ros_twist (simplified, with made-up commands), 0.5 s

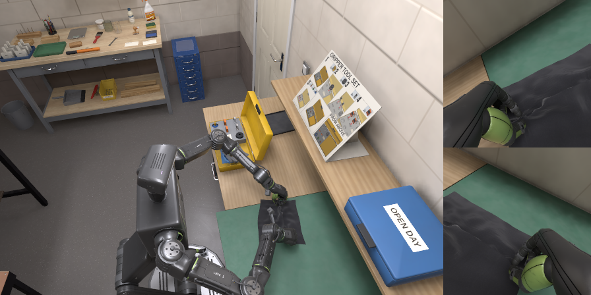R 565 -89 12, -2 23 -97, 99 -12 -5, 0, tips 17 40 122, 17 54 122, 7 43 70, -10 40 62, -21 40 56. L 594 100 13, -6 -21 -98, -99 13 3, 0, tips 16 -37 123, 16 -56 124, 6 -44 65, -10 -42 57, -22 -41 52. Base. Camera 207 -699 1397, 8 68 -73, 98 -18 -6

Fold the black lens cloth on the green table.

right_twist: {linear: {x: 0.009, y: 0.000, z: 0.000}, angular: {x: 0.00, y: 0.00, z: 0.00}}
right_gripper: {position: 0.000}
right_thumb: {thumb_x: 0.000, thumb_y: 0.004, thumb_z: 0.000}
right_index: {index_x: 0.001, index_y: -0.003, index_z: 0.000}
right_middle: {middle_x: 0.000, middle_y: 0.000, middle_z: -0.010}
right_ring: {ring_x: 0.000, ring_y: 0.001, ring_z: -0.007}
right_little: {little_x: -0.001, little_y: 0.000, little_z: -0.005}
left_twist: {linear: {x: 0.009, y: -0.001, z: 0.000}, angular: {x: 0.00, y: 0.00, z: 0.00}}
left_gripper: {position: 0.000}
left_thumb: {thumb_x: 0.000, thumb_y: -0.008, thumb_z: -0.002}
left_index: {index_x: 0.001, index_y: 0.009, index_z: -0.002}
left_middle: {middle_x: 0.000, middle_y: 0.000, middle_z: -0.003}
left_ring: {ring_x: 0.000, ring_y: 0.000, ring_z: 0.000}
left_little: {little_x: -0.001, little_y: -0.002, little_z: -0.002}
cmd_vel: {linear: {x: 0.000, y: 0.000}, angular: {z: 0.000}}
